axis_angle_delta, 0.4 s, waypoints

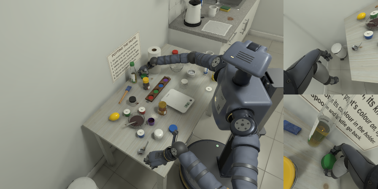R 581 -598 770, 0 0 -100, 85 -53 0, 50, tips 15 14 124, 23 79 126, 6 80 125, -10 40 64, -21 39 58. L 460 279 950, 0 0 -100, -100 9 0, 66, tips 15 -6 125, 24 -88 126, 7 -87 125, -10 -40 66, -21 -40 59. Base. Camera 441 720 1957, 9 -67 -73, -100 -6 -7

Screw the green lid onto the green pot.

right position: -0.1 0.1 0.8; gripper: 3.5; thumb: 0.3 3.5 -0.9; index: -0.1 -2.0 -0.4; middle: -0.1 -2.0 -0.6; ring: 0.0 0.0 -0.5; little: 0.0 0.0 -0.4
left position: 0.0 0.0 0.0; gripper: 6.6; thumb: 0.0 0.1 0.0; index: 0.0 0.0 0.0; middle: 0.0 0.0 0.0; ring: 0.0 0.0 0.0; little: -0.1 0.0 -0.1
base: 0.0 0.0 0.0
